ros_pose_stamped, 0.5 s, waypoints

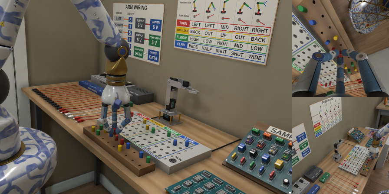R 407 -22 57, 1 0 -100, -50 86 0, 7, tips 0 -11 146, 10 6 146, -11 5 146. Base. Camera -33 -687 415, 62 73 -29, 78 -63 7
pose: {position: {x: 0.4071, y: -0.0219, z: 0.0572}, orientation: {x: -0.261, y: 0.965, z: -0.001, w: 0.003}}
gripper: {position: 0.0072}
thumb: {thumb_x: 0.0000, thumb_y: -0.0113, thumb_z: 0.1458}
index: {index_x: 0.0101, index_y: 0.0056, index_z: 0.1464}
middle: {middle_x: -0.0106, middle_y: 0.0055, middle_z: 0.1463}
base: {forward: 0.0000, left: 0.0000, turn_left: 0.000}

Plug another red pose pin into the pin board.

pose: {position: {x: 0.4727, y: 0.0491, z: 0.0666}, orientation: {x: -0.261, y: 0.965, z: -0.001, w: 0.001}}
gripper: {position: 0.0000}
thumb: {thumb_x: 0.0000, thumb_y: -0.0033, thumb_z: 0.1418}
index: {index_x: -0.0018, index_y: -0.0004, index_z: 0.1394}
middle: {middle_x: 0.0005, middle_y: 0.0004, middle_z: 0.1402}
base: {forward: 0.0001, left: 0.0001, turn_left: 0.000}
